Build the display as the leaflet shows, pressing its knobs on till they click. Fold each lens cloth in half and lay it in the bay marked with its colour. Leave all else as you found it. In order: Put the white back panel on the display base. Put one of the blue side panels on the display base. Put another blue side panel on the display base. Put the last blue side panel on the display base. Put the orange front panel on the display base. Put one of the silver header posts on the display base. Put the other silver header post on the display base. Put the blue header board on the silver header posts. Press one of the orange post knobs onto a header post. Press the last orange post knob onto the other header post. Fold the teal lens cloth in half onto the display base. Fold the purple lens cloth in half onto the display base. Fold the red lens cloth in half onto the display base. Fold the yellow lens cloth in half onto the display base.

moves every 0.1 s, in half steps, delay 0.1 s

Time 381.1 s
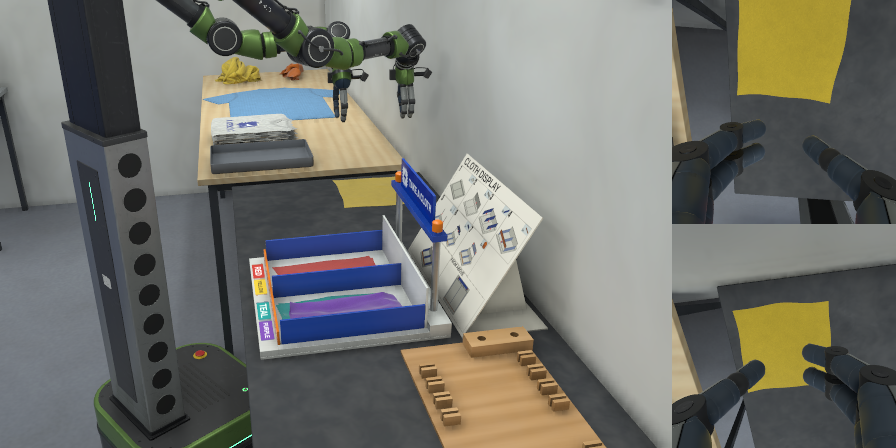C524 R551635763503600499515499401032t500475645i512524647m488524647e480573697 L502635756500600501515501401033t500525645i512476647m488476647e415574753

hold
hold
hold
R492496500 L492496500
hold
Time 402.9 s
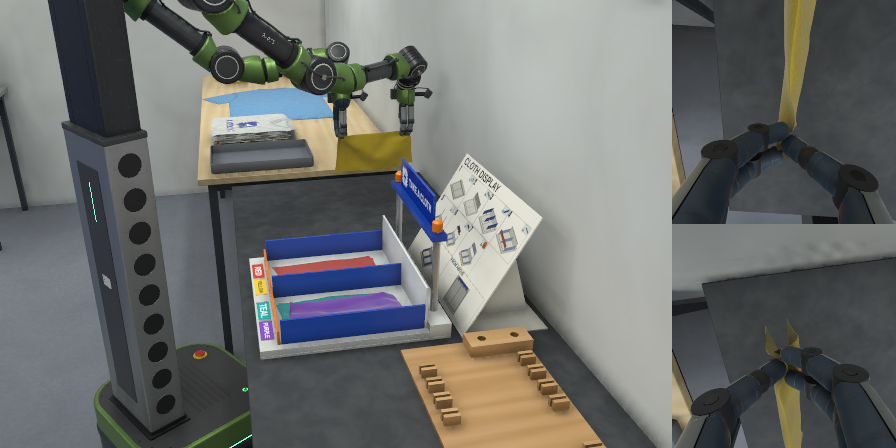C524 R552649763500600499514499401000t500493645i512506647m488507647e481591698 L501649756500600501514501401000t500506644i512496647m488493644e414594753

R496442498e504438504 L496444500e506440502
R496442500e506438504 L496442500e506440502
R496442500e506438504 L496442500e506440502
R496444500e506438504 L498444500e506440502
R496450500e506438504 L496452500e506440502
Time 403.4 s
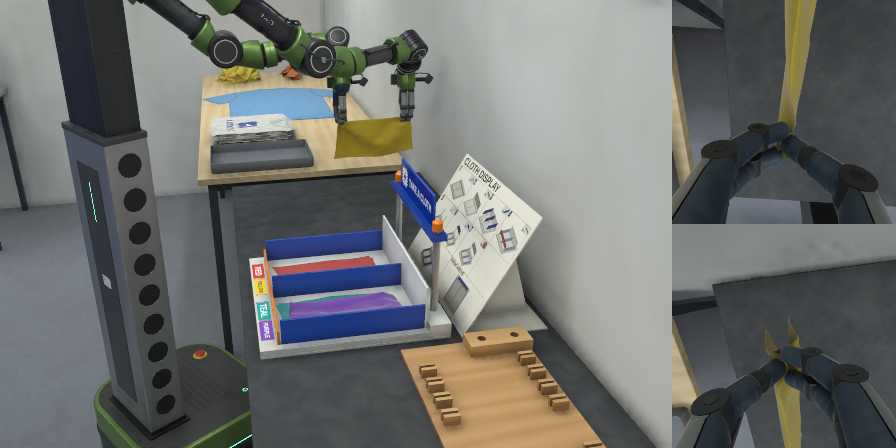C524 R552638763500600499514498401000t500493645i512506647m488507647e481580698 L501638757500600501514501401000t500506644i512496647m488493644e414583753

R496462498e506442504 L496462498e506444502
R496474498e506458504 L496474498e504460502
hold
L496494500
R496496500
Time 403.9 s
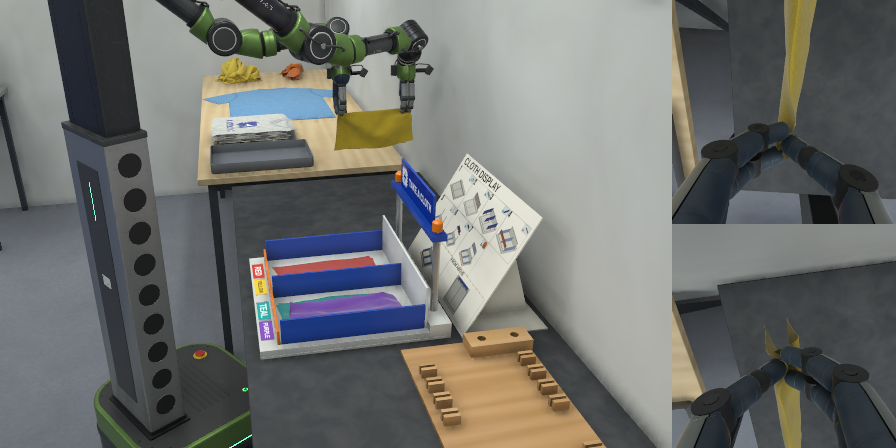C524 R552632763500600499514498401000t500493645i512506647m488507647e481571698 L501632756500600501514501401000t500506644i512496647m488493644e414574753

hold
hold
hold
hold
hold
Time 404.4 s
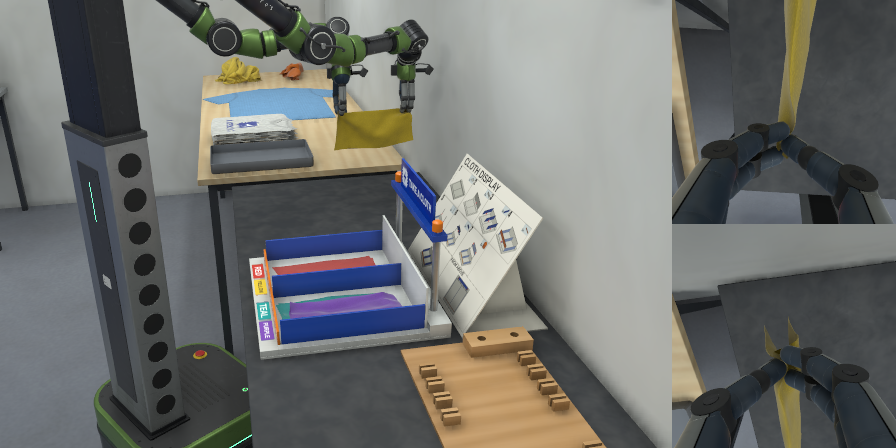C524 R552632763500600499514498401000t500493645i512506647m488507647e481571698 L501632756500600501514501401000t500506644i512496647m488493644e414574753

hold
hold
hold
hold
hold
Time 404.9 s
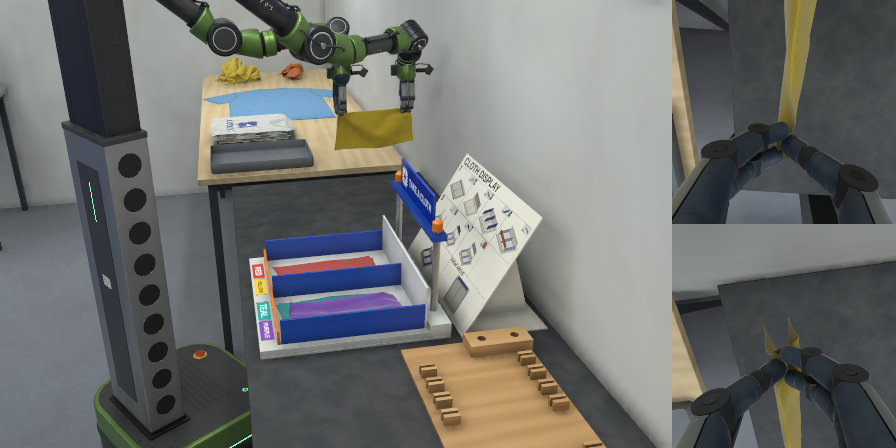C524 R552632763500600499514498401000t500493645i512506647m488507647e481571698 L501632756500600501514501401000t500506644i512496647m488493644e414574753

R486498493 L486500493
R473500485500500498500 L475502483500498500500
R457504476502498496500 L459506472
R445506466502496494500 L446508460500498500500
R432510459502496494500 L434510453500496500500
R424510453502496492500 L426510447
